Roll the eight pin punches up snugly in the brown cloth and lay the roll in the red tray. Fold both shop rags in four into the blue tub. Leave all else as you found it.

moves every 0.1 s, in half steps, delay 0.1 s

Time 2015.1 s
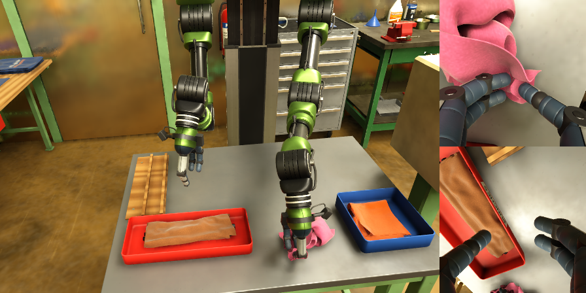C533 R476644429500600500528500596049t500466645i512533647m488533646e479643512 L545678389500600502511502401013t500517644i512488644m488484645e566616489

L503506506t500506501i500489503m500493501
Lt500505501i500490503
Lt500504501i500490503m500497501
Li500490503
Lt500501500i500494502m500499500
Lt500495499i500501501m500504499
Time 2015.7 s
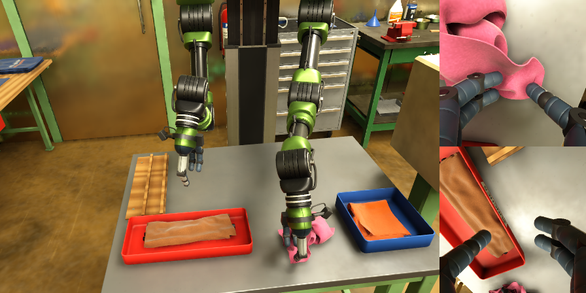C533 R476644429500600500528500596049t500466645i512533647m488533646e479643512 L545677389500600502511502401029t500524646i512480645m488477647e566616489

Lt500490497i500505500m500508498
Lt500486495i500508498m500511497
Lt500491497i500506499m500508498
Lt500497500i500502501m500503500
Lt500502502i500499502m500500501
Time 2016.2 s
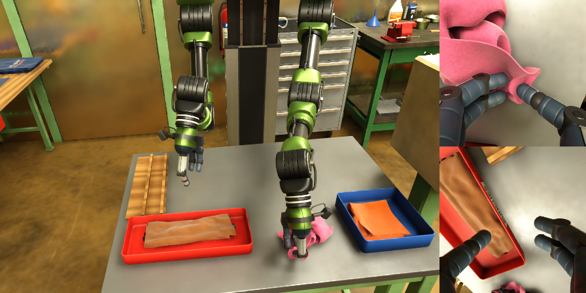C533 R476644429500600500528500596049t500466645i512533647m488533646e479643512 L545678389500600502511502401008t500512642i512487643m488486644e566616489

Lt500503502i500498502
Lt500503502i500498502m500499501
Li500497502
Lt500502501
hold
Lt500502501i500497502
Lt500503501i500495502m500498501
L502506504502500502500
L502506504504500502500t500503501
Lt500499500i500498502m500501500
